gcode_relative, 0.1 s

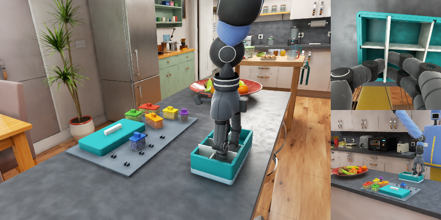R 487 117 72, 1 -5 -100, 24 -97 6, 0, tips 0 -11 175, 15 9 177, -15 9 177. Base. Camera 212 581 387, 69 -64 -34, -69 -72 -6

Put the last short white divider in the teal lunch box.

G91 G1 X0.1 Y0.1 Z-2.6
